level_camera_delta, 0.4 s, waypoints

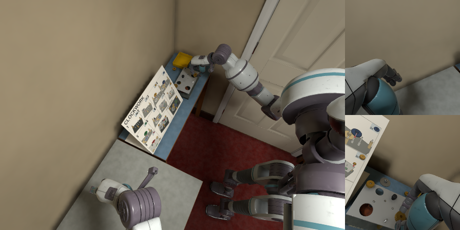R 168 962 832, -1 100 2, -81 -2 59, 7, tips 22 38 153, 24 76 155, 9 55 79. L -176 748 84, 0 100 0, 96 0 -28, 119, tips 21 14 152, 30 -130 154, 6 -130 154. Base. Camera 1897, 2 88 48, 100 -2 0

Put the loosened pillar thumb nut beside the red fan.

R550520569499494500493t501511497i502490497m500500500 L500500500t500500500i500500500m500500500 B500500500
